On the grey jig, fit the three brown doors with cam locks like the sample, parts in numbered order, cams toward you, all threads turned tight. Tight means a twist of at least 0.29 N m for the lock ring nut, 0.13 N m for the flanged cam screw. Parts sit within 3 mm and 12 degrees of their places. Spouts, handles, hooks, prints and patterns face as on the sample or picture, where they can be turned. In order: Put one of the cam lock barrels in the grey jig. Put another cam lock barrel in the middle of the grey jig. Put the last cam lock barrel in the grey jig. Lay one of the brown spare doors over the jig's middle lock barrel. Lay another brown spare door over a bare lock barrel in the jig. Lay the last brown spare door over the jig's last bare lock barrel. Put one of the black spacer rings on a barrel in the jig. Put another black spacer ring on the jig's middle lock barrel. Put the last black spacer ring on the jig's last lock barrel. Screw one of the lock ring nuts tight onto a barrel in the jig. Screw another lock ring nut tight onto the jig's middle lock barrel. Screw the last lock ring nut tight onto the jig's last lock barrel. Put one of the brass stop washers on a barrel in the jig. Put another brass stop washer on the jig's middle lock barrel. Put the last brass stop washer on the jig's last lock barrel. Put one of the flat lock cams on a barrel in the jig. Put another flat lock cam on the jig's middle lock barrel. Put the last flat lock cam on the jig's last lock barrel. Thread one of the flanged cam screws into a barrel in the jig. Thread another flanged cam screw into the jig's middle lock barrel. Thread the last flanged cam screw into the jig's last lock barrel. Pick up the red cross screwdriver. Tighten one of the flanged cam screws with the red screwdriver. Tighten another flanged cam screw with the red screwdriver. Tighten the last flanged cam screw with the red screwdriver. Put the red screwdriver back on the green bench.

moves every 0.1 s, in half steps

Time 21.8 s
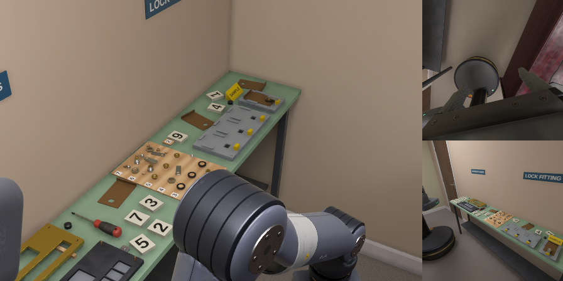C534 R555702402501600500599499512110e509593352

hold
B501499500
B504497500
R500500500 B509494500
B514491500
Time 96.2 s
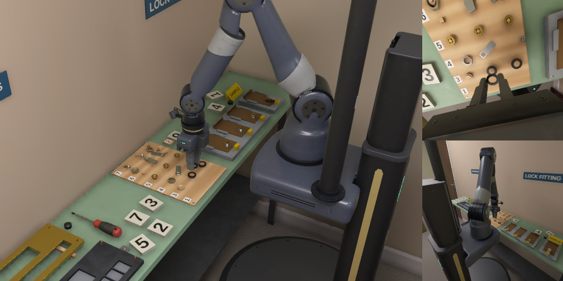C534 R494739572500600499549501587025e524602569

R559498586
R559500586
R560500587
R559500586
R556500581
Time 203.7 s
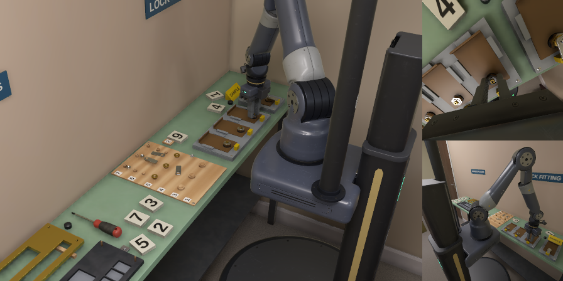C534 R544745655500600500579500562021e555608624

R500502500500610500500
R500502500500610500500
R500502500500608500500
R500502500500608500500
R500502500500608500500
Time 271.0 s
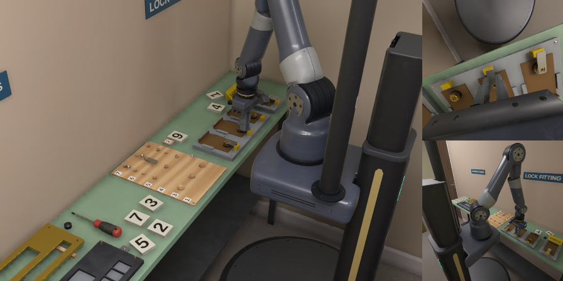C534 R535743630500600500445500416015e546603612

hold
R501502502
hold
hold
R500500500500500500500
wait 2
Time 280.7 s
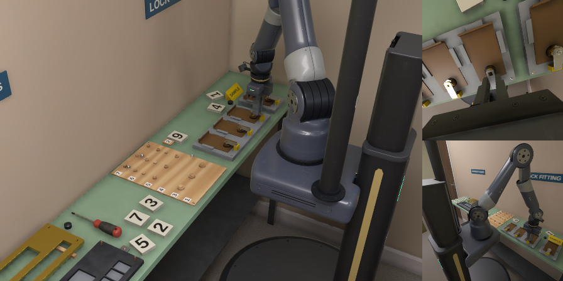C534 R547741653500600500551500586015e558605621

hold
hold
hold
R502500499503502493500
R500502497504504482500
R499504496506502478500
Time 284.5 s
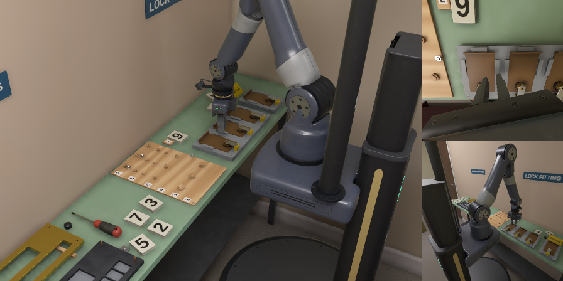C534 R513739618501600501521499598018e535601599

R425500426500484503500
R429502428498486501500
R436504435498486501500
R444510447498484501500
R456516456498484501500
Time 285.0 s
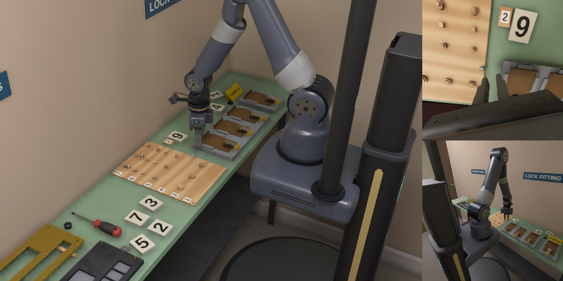C534 R494740600500600501506499600018e525604587

R473520473498486501500
R487520489498490501500
R498514497
R500504500501498502500
hold
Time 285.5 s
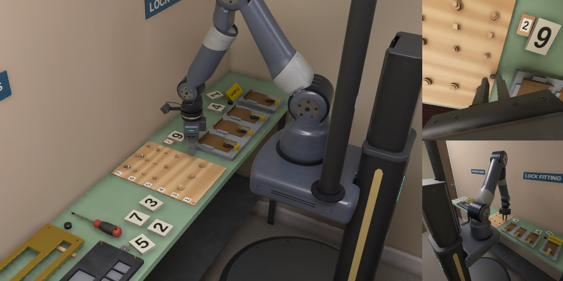C534 R490744596500600500498500600018e520607586

R503498500500500500500
hold
R502500499
R502508499
R503516500
R501518502
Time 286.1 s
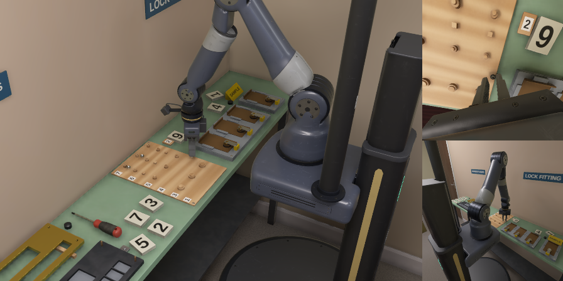C534 R491746596500600500498500600018e518608586

R501514502
hold
hold
R500500500500500500482
hold
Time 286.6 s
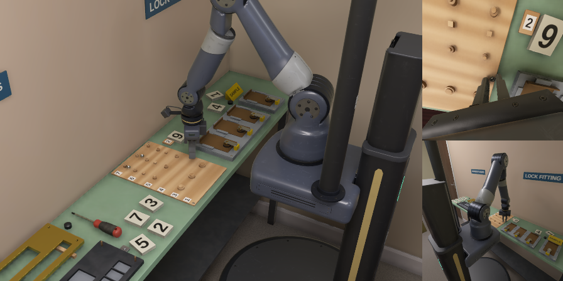C534 R490748596500600500498500600012e517610587

hold
hold
hold
hold
hold
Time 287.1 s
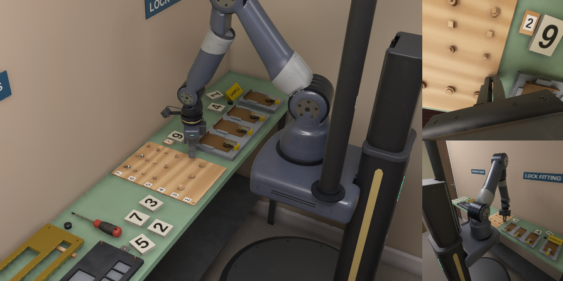C534 R490748596500600500498500600006e517610587

hold
R503500500
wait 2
R501492502
R503484500500498500500
R504476502500486500500
R507470503500470500500
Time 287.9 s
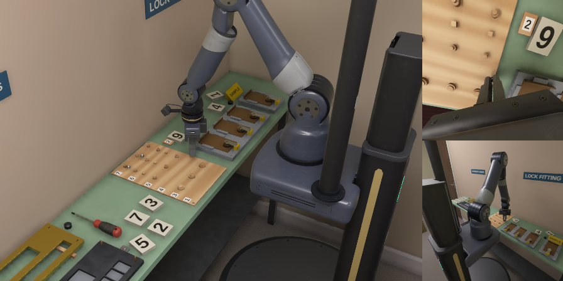C534 R491745596500600500494500600006e519607586

R515468507498450501500
R525470511498436501500
R537474518500422500500
R547482521500416500500
R552488524500412500500
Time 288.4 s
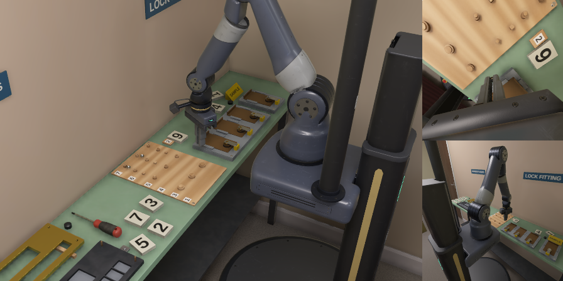C534 R498738600500600500436500577006e528601587

R552494524500412500500
R552498524500410500500
R554500523500410500500
R550502521500412500500
R547502521500412500500
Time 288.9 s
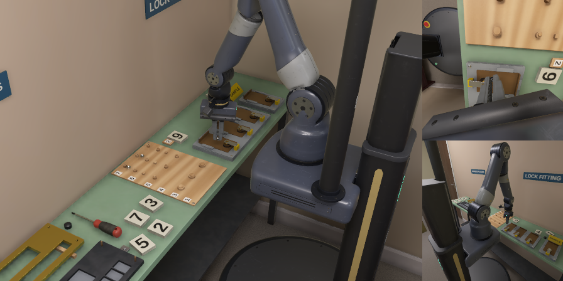C534 R512738606500600500400500505006e535599592

R538504519500424500500
R532506514500436500500
R520508508500454500500
R511510505500472500500
R504506502500486500500
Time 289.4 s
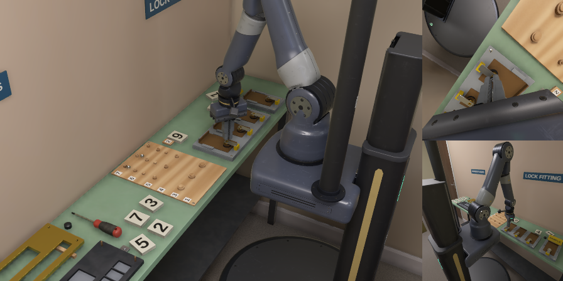C534 R519740609500600500410500455006e537599596

R501502502
hold
hold
R500502500
R500504500
R500506500
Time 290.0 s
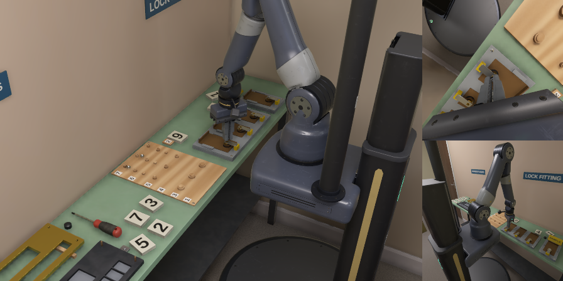C534 R519740610500600500411500454006e536600597

R500508500
R500508500
R500508500
R500506500
R500500500
hold
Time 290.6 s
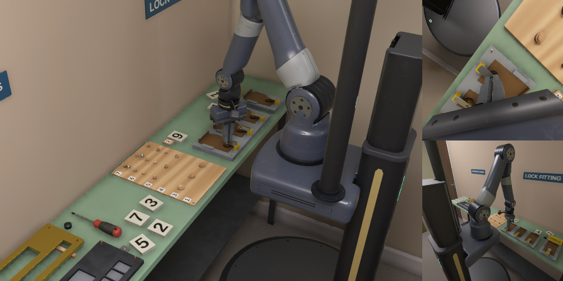C534 R519742610500600500411500454006e535601598

hold
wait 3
R500500500500544500500
R500502500500588500500
R500502500500604500500
R500502500502606499500
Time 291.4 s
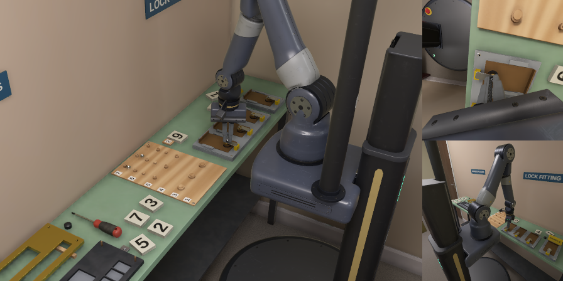C534 R519742610500600500401500514006e535601598

R500502500502606499500
R500502500500604500500
R500502500500606500500
R500502500500600500500
R500502500500576500500
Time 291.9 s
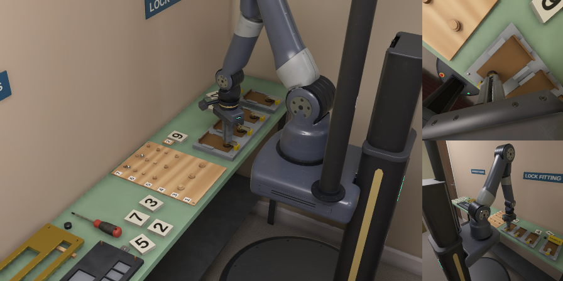C534 R519742610500600500453500588006e535601598

R500502500500550500500
R500502500500536500500
R500502500500534500500
R500502500500534500500
R500502500500540500500
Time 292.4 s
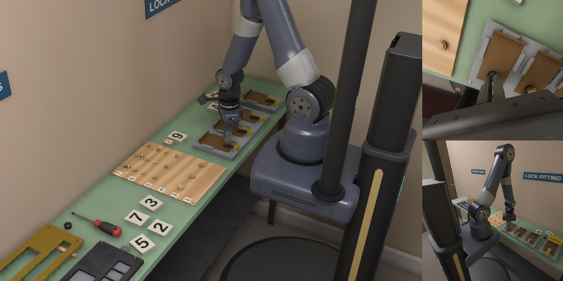C534 R519742610500600500486500599006e535601598

R500502500500564500500
R500502500500590500500
R500502500500602500500
R500502500500606500500
R500502500500604500500
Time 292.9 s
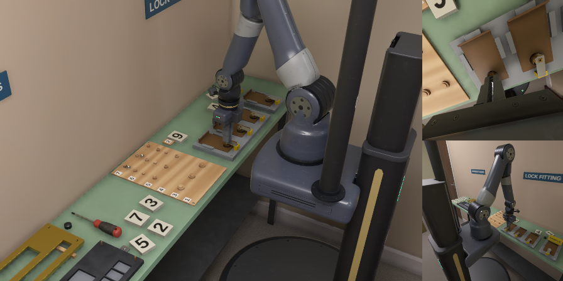C534 R519742610500600500566500575006e535601598

R500502500500606500500
R501502502500608500500
R501502502500604500500
R500502500502606499500
R500502500502604499500
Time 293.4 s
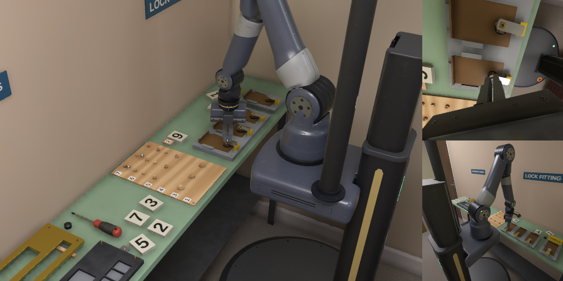C534 R519742610500600501599500486006e535601598

R500502500500604500500
R500502500500604500500
R500502500500606500500
R500502500500606500500
R500502500500606500500
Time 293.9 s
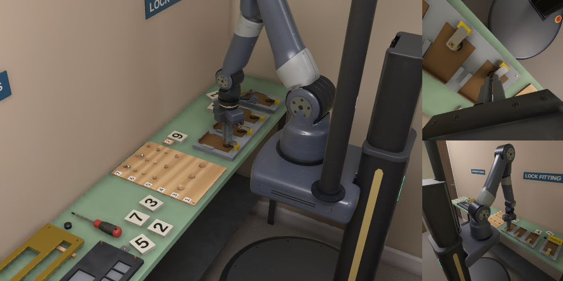C534 R519742610500600500544500410006e535601598

R500502500502606499500
R500502500502608499500
R500502500500600500500
R500502500500560500500
R501502502500524500500
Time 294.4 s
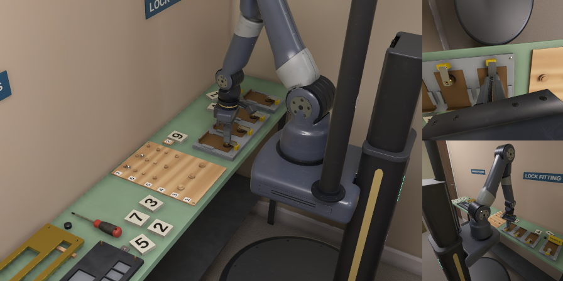C534 R519742610500600500469500405006e535601598

hold
hold
R500500500
hold
hold
hold
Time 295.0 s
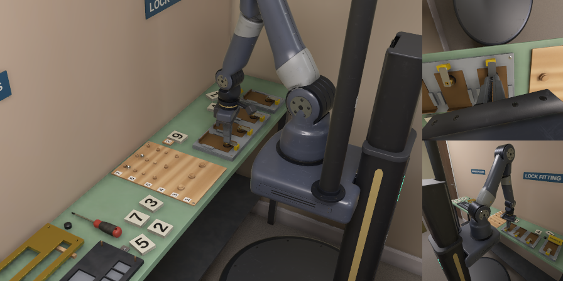C534 R519742610500600500468500405006e535601598

R500500500500500500510
R500500500500500500506
hold
hold
R503498500500482500500
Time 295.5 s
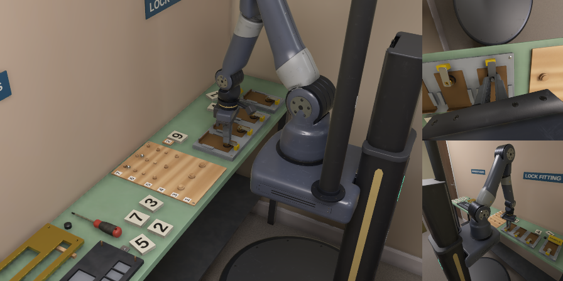C534 R519742610500600500470500405012e534601598

R503496500500438500500
R501496502498400501500
R500498500498384501500
R500500500498384501500
R502500499500386500500
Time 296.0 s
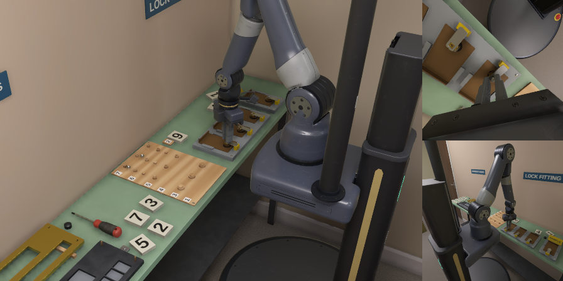C534 R519742610500600500559500419012e535601597

R503500500500384500500
R500498500498386501500
R500498500498384501500
R501500502498386501500
R503500500498386501500
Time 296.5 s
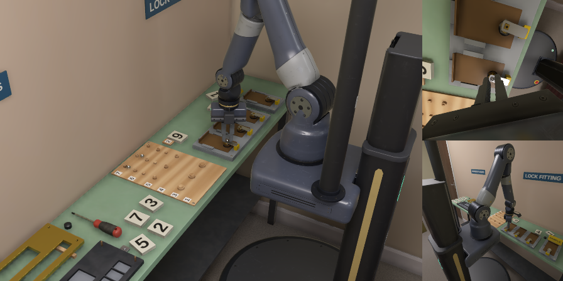C534 R519742610500600500599500514012e535601597

R502500499500384500500
R500500500500386500500
R500500500498386501500
R501498502498386501500
R502498499500384500500
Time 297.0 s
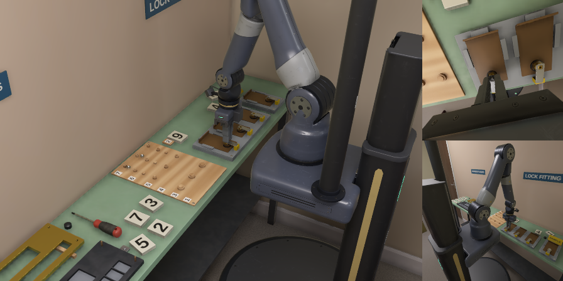C534 R519741610500600500535500594012e535601598

R502500499500382500500
R500500500498384501500
R501500502498386501500
R501500502500384500500
R502500499500384500500
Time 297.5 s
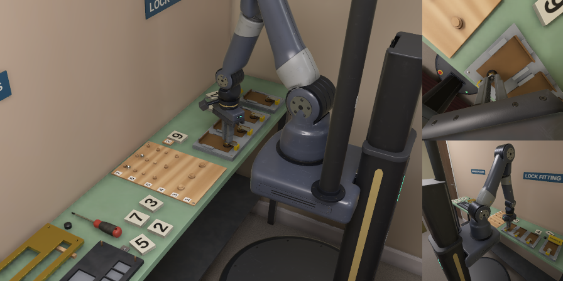C534 R519742610500600500434500575012e535601598

R500498500498382501500
R500498500498382501500
R500500500500384503500
R502500499500384500500
R503502500500384500500
